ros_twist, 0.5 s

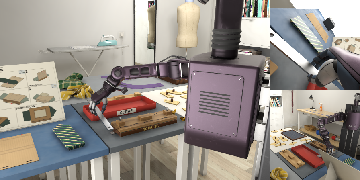R 617 -208 60, 17 -9 -98, 51 86 0, 19, tips 12 23 104, 20 55 105, 5 54 105, -8 35 47, -18 36 43. Base. Camera -66 622 485, 49 -82 -29, -86 -51 0

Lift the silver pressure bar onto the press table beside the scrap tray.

twist: {linear: {x: 0.001, y: 0.003, z: -0.058}, angular: {x: 0.01, y: 0.05, z: 0.02}}
gripper: {position: 0.004}
thumb: {thumb_x: 0.000, thumb_y: 0.000, thumb_z: 0.000}
index: {index_x: 0.000, index_y: 0.000, index_z: 0.000}
middle: {middle_x: 0.000, middle_y: 0.000, middle_z: 0.000}
ring: {ring_x: 0.000, ring_y: 0.000, ring_z: 0.000}
little: {little_x: 0.000, little_y: 0.000, little_z: 0.000}
cmd_vel: {linear: {x: 0.000, y: 0.000}, angular: {z: 0.000}}
